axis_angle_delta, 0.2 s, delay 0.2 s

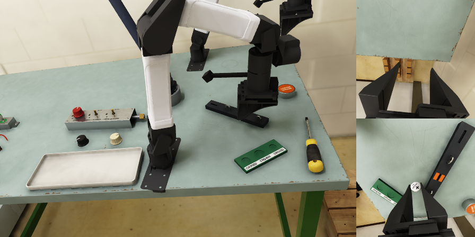R 268 -166 67, -7 0 -100, -9 100 0, 24. L 397 293 114, 2 -1 -100, -3 100 -1, 75. Camera 336 -842 598, -28 75 -61, 96 22 -17

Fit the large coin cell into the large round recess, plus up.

right position: 2.6 -2.6 0.0; rotation: 0.01 0.49 -0.87 14.4; gripper: 2.3
left position: 0.0 0.0 0.0
